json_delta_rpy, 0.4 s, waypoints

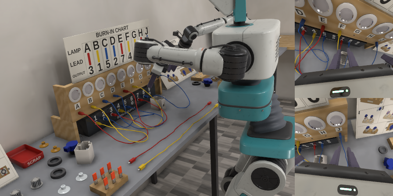R 518 -342 960, 56 -14 -82, -44 -89 -15, 26. L 550 -134 940, 56 -27 -78, 9 -92 38, 26. Base. Camera -138 1121 1393, 47 -81 -35, -88 -46 -11

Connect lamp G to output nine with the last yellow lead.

{"right": {"position": {"x": -80.8, "y": 23.1, "z": -28.0}, "rotation": {"roll": -1.8, "pitch": 2.2, "yaw": -21.2}}, "left": {"position": {"x": -55.6, "y": 139.4, "z": -8.3}, "rotation": {"roll": 6.4, "pitch": 3.0, "yaw": 20.8}}}
